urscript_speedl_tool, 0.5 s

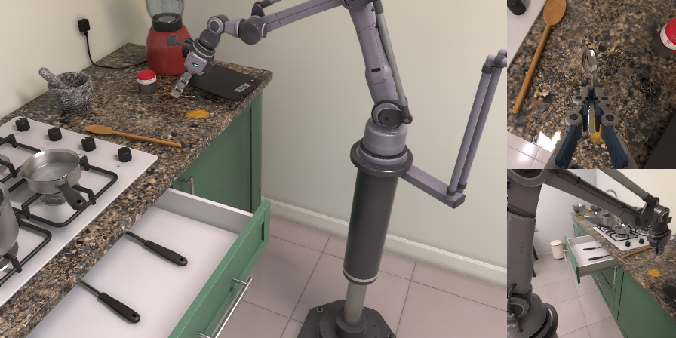R -224 694 1318, -55 84 2, 5 0 100, 5. Camera 929, 0 60 80, 100 0 0

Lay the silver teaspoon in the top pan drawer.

speedl(in_tool([-0.010, -0.071, -0.005, 0.01, 0.00, -0.01]), a=5)
rq_move(254)
